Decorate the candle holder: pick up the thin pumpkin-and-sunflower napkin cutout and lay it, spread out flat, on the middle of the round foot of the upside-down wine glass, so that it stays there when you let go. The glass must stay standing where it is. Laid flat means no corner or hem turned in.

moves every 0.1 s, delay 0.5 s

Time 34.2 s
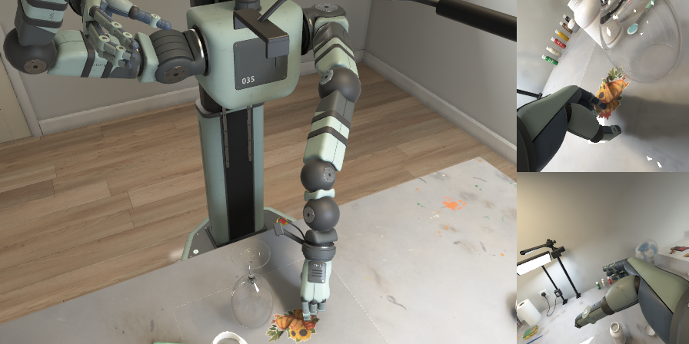C540 R462562393590535473474492404081t513490603i518589604m503590605r489590602e388593452 L524701384501600508510492599024t513485605i512432606m505464562r491466555e545620466

L498502541i501507500
L496503541e519493507
L495503541502500501500i501506500e517494507
L495502542
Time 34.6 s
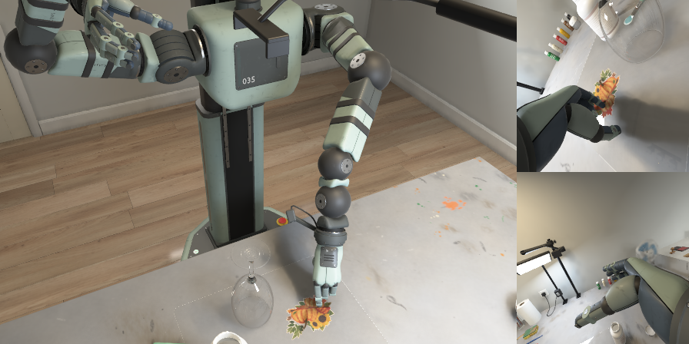C540 R463562393590535473474492404081t513490603i518589604m503590605r489590602e388593452 L530701394501600507510493599025t513485605i512430606m505464562r491466555e556613468

L495503541
L496503539i501504499
L496503537
L496502530i500501500
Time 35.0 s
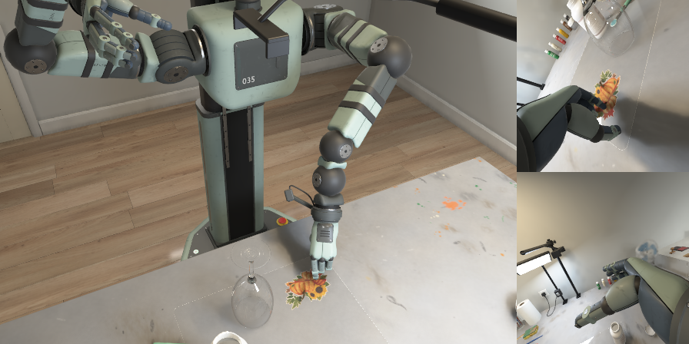C540 R462562393590535473474492404081t513490603i518589604m503590605r489590602e388593452 L529701410501600507510493599023t513485605i512435606m505464562r491466555e567607471

L497501524
L499501515i500499500
hold
hold
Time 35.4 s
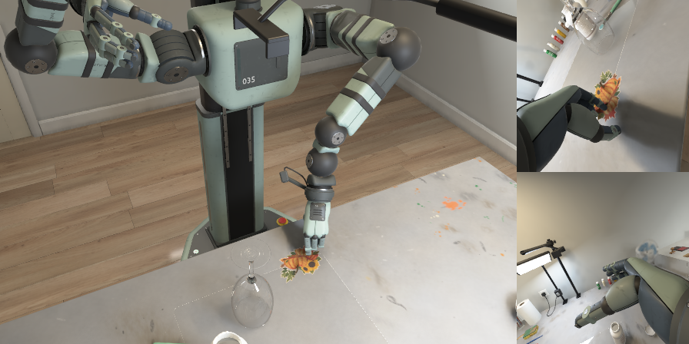C540 R462562393590535473474492404081t513490603i518589604m503590605r489590602e388593452 L526701426501600508510492599021t513485605i513439605m505464562r491466555e571603474

L500501503i500500501
L500501504
L500501510
L499502516
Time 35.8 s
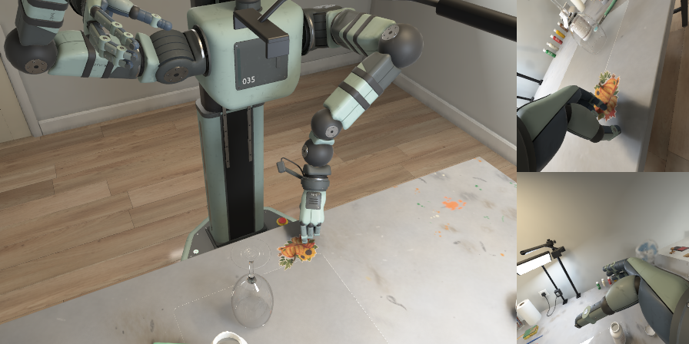C540 R462562393590535473474492404081t513490603i518589604m503590605r489590602e388593452 L525701433501600508511492599022t513485605i513437605m505464562r491466555e572601475

L499503522i500501500e504503501
L498503526
L498503528
L498503527
L499503523i500504499
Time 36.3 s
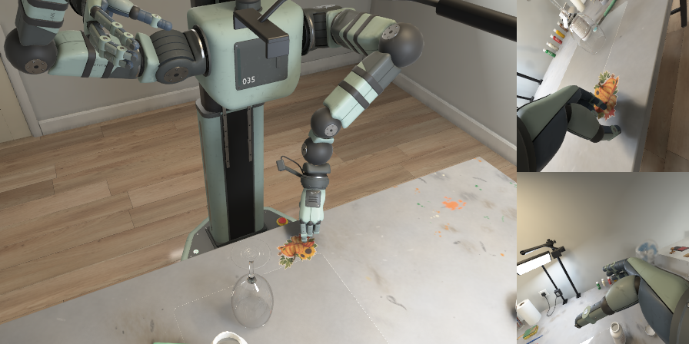C540 R463562393590535473474492404081t513490603i518589604m503590605r489590602e388593452 L525701435501600508510492599022t513485605i513436606m505464562r491466555e572601475

L499503518
L500503511i501504499
Li501503500
hold
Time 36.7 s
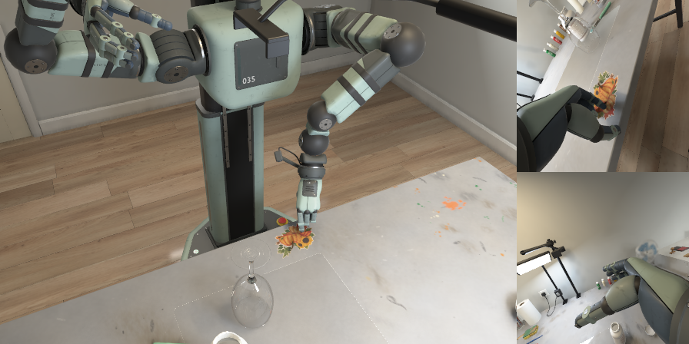C540 R463562393590535473474492404081t513490603i518589604m503590605r489590602e388593452 L523701445501600507510493599023t513485605i512434606m505464562r491466555e573601475

hold
L499502507
L497502510
L498499509498502500500
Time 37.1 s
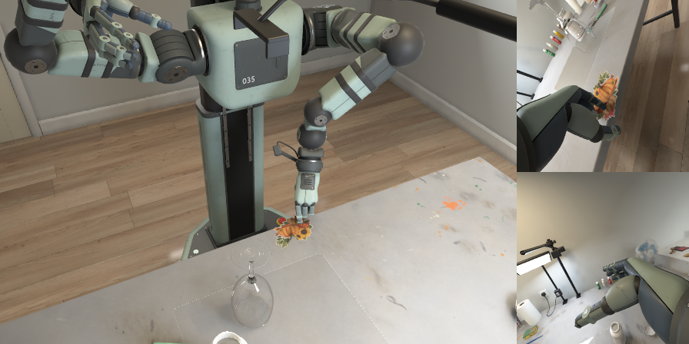C540 R462562393590535473474492404081t513490603i518589604m503590605r489590602e388593452 L523701450501600507511493599022t513485605i512436605m505464562r491466555e573601475

L500496506495504501500
L502495505490506502500
L503495505487506503500i500499501
L502496504491503502500i500498501
Li500498500
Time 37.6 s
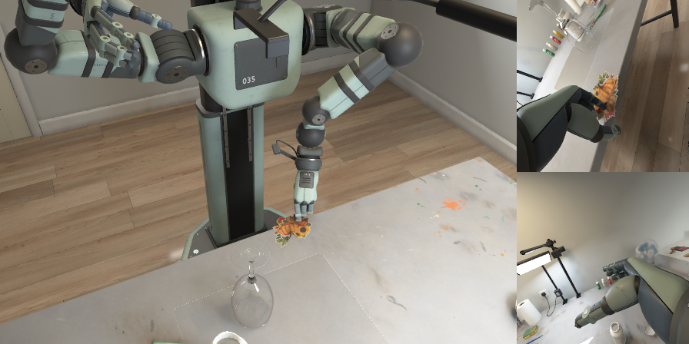C540 R463562393590535473474492404081t513490603i518589604m503590605r489590602e388593452 L522701451501600507511493599022t513485605i512437605m505464562r491466555e572601475

L500499501
hold
L500500502499501500500t500501500i500499500
L500502503496504501500t500502500
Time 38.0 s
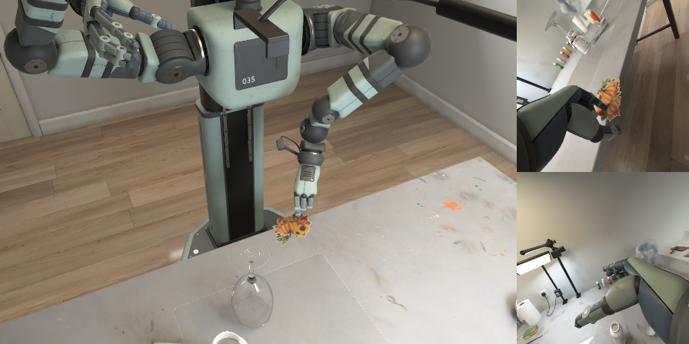C540 R463562393590535473474492404081t513490603i518589604m503590605r489590602e388593452 L523700453498600493519507598022t513485605i513437606m505464562r491466555e578603477

L499504504492506503500e530526516
L499504504490505503500e530533517
L501503503490503503500e520533513
L500502501490502503500
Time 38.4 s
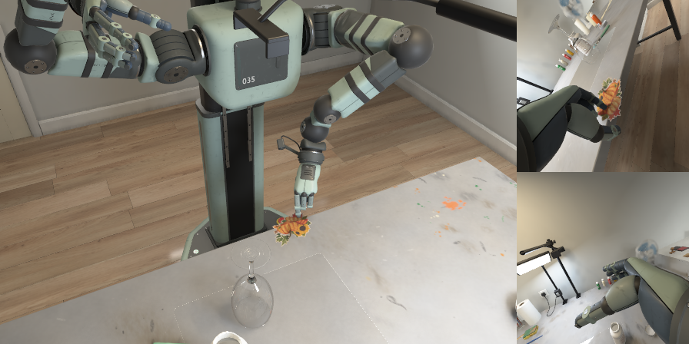C540 R462562393590535473474492404081t513490603i518589604m503590605r489590602e388593452 L523700453498600491519509598022t513485605i513436605m505464562r491466555e579603478

L500502500490502502500t500499500
L500501500490502502500
L500502500490502503500i500501500
L500502500490502503500
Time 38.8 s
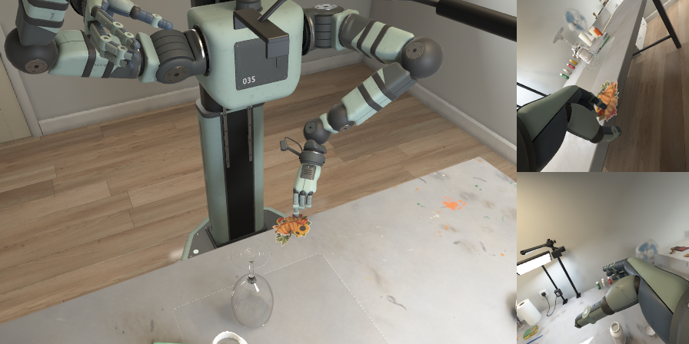C540 R463562393590535473474492404081t513490603i518589604m503590605r489590602e388593452 L522701454494598481525520595024t513486605i513435605m505464562r491466555e588612483

L500502501490502503500t500499500e504531514
L498503501488502504500t500497500i500502500e508538524
L497504500484503506500t500496500i500503500m500500499r500500499e509541531
L498504499483504506500t500497500i500502500m500500501r501500500e506534529
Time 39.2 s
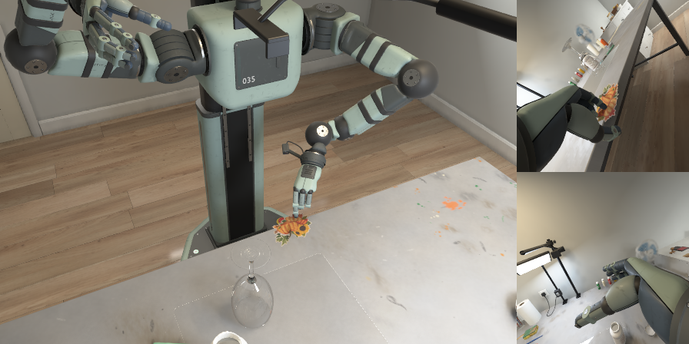C540 R462562393590535473474492404081t513490603i518589604m503590605r489590602e388593452 L521703454490594468528533590023t513486605i513435605m505464562r491466555e590626486

L499503500483504506500m500500501e503527525
L499502499484504507500t500497499i500503499m500500499r500500499e502522522
L499501499485505507500t500498500i500502500m500499500r499500500e501518519
L500499500490503504500t499495500i499504500
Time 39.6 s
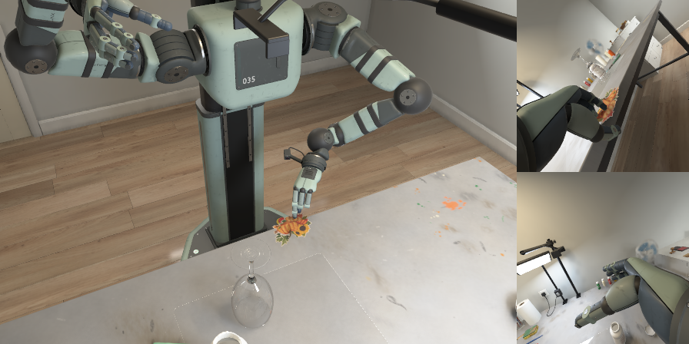C540 R463562393590535473474492404081t513490603i518589604m503590605r489590602e388593452 L520704453484587454528549583021t513484605i513437605m505464562r491466555e591641493

L501498502i499504500m500500501r500500501e503504510
L501497503t500495500i500504500e505501510
L501497503t500495500i500505500e505501508
L500497503t500496500i500504500e504501507
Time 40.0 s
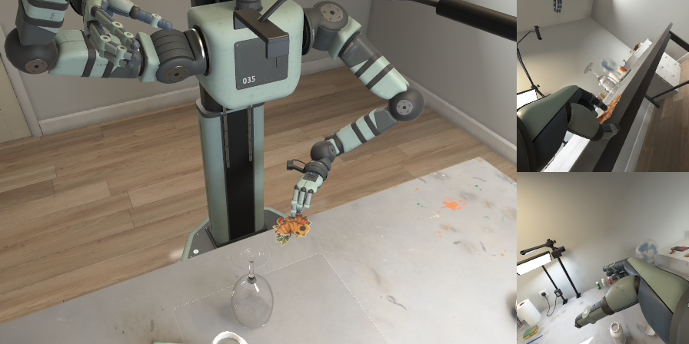C540 R463562393590535473474492404081t513490603i518589604m503590605r489590602e388593452 L520705451473572435527570566016t513481604i513440605m505464562r492466555e593654504

L501497503t500495500i500505500e504500507
L501497503t500495500i501505500e503499505
L501498503t500495500i501505500
Lt500495500i501505500
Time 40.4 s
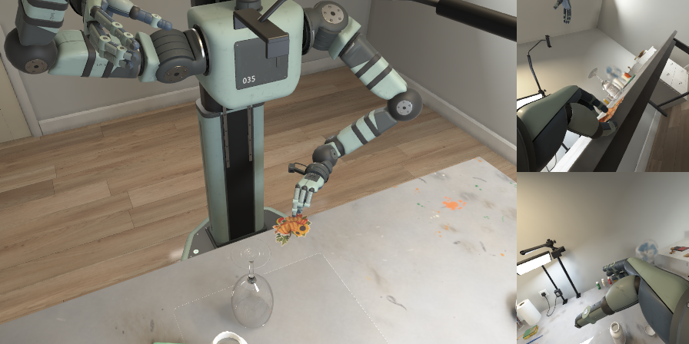C540 R463562393590535473474492404081t513490603i518589604m503590605r489590602e388593452 L520704452471567432527574561010t513476605i513444605m505463562r492466555e594657509

Lt500495500i500505500
L501499501t500495500i500505500
Lt500496500i501505500
Lt500494500i501506499
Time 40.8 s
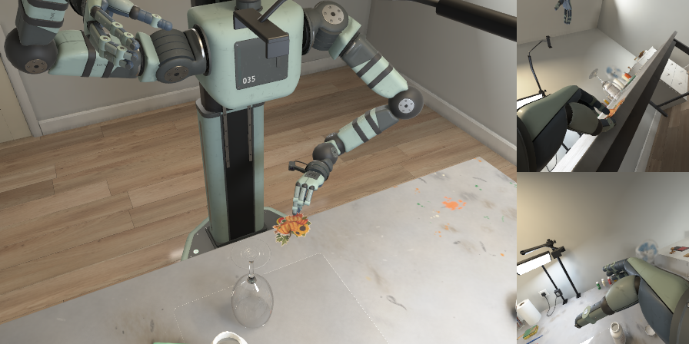C540 R463562393590535473474492404081t513490603i518589604m503590605r489590602e388593452 L520703453471567432527574562001t513470605i513449605m505463562r492466555e595658512

Lt500493499i501507498
hold
Lt500492498i501507498m500500498r500500498
hold
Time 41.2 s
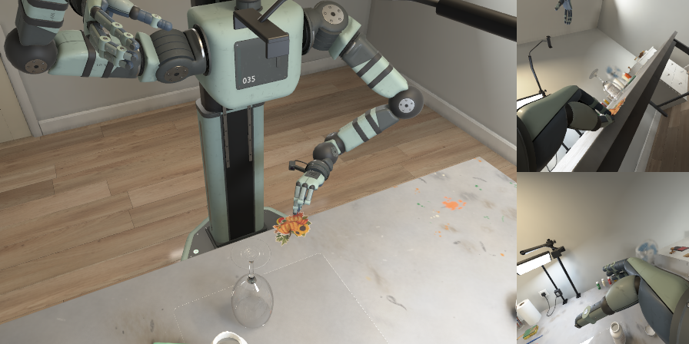C540 R463562393590535473474492404081t513490603i518589604m503590605r489590602e388593452 L520703453471567432527574562000t513466605i514454606m505463562r492466555e595658512

L500499502m500500498r500500498
Li501508498m500500498
hold
Lr500500499
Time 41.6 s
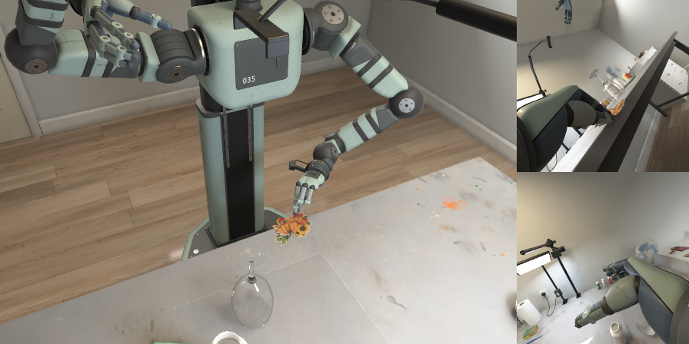C540 R463562393590535473474492404081t513490603i518589604m503590605r489590602e388593452 L520703453471567432527574562000t512465606i514455606m505463562r492466555e595657512

hold
hold
hold
L500493500503500502500
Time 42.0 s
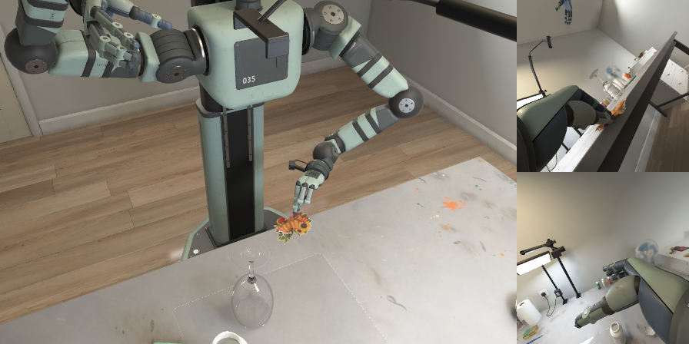C540 R463562393590535473474492404081t513490603i518589604m503590605r489590602e388593452 L520702453471567432527574562000t512465606i514455606m505463560r492466553e595657512

L500485498506499503500
L500479495508497503500
L499475494510497504500
L498471495510498503500
